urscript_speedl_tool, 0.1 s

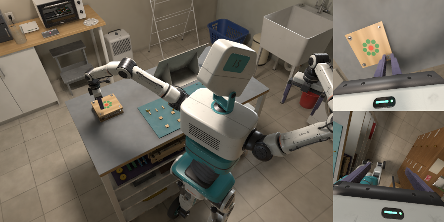R 605 893 884, 0 100 0, 75 0 -66, 128. L -462 1146 1178, 1 100 1, 37 0 -93, 16. Base. Camera 2132, -3 72 70, 100 4 0

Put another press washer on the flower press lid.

speedl(in_tool([0.000, 0.000, 0.000, 0.00, 0.00, 0.00]), a=5) # right
rq_move(0) # right
speedl(in_tool([-0.039, -0.003, 0.049, -0.02, -0.01, -0.42]), a=5) # left
rq_move(228) # left
set_base([0.000, 0.000, 0.00])
